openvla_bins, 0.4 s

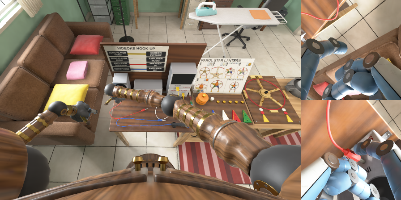R -240 -27 1101, 3 13 99, 4 -99 13, 0, tips 0 22 147, 20 0 179, 0 -24 103, -20 0 179. L -425 92 942, 17 16 97, 5 98 -17, 0, tips 0 -22 146, 22 0 179, 0 25 103, -23 0 179. Base. Head 0 60. Camera 1009, 0 -49 -87

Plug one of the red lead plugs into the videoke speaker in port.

128 133 128 128 125 126 0 128 128 128 128 128 128 128 128 128 128 128 128 128 128 128 128 128 128 0 128 128 129 128 128 128 128 128 128 128 128 128 128 128 128 128 128
